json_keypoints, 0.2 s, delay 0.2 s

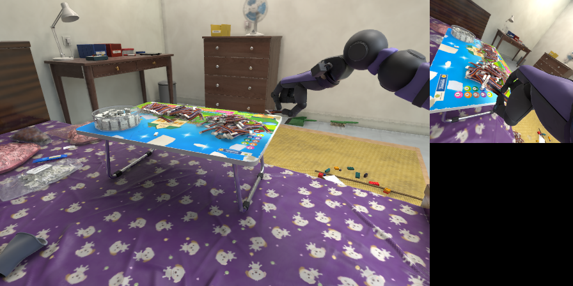R 344 -151 302, 30 0 -95, 78 -58 25, 0, tips 18 36 104, 19 59 104, 7 33 70, -8 29 64, -17 31 56. Base. Camera 251 506 494, 37 -84 -40, -92 -40 -1
{"arm": {"points": [308.7, -150.6, 416.4, 336.7, -145.4, 299.5, 352.2, -157.0, 304.4], "thumb": [18.0, 36.5, 104.1], "index": [18.9, 58.6, 103.9], "middle": [7.0, 32.5, 70.1], "ring": [-7.8, 29.0, 64.1], "little": [-17.0, 31.2, 56.2]}, "base": [0.0, 0.0, 0.000]}

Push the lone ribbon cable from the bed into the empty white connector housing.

{"arm": {"points": [365.1, -137.9, 426.7, 395.6, -129.9, 310.5, 411.4, -141.8, 315.6], "thumb": [18.0, 41.5, 101.1], "index": [20.9, 51.4, 99.6], "middle": [6.9, 31.8, 70.2], "ring": [-8.0, 29.3, 63.0], "little": [-16.1, 30.4, 57.1]}, "base": [0.0, -0.1, 0.000]}
